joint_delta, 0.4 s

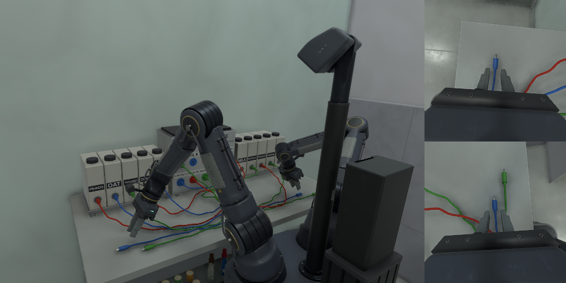R joints -125 -36 -111 122 -80 90 141, 367 -346 64, 0 -50 -86, -100 -1 1, 24. L joints -4 17 -26 115 -59 47 111, 375 454 66, 0 50 -86, 100 -1 0, 24. Torso joints 428. Base. Camera -468 657 632, 82 -50 -27, -52 -86 3

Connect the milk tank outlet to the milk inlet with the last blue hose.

R512474478505460486505500 L523534489497485456513500 B500500500
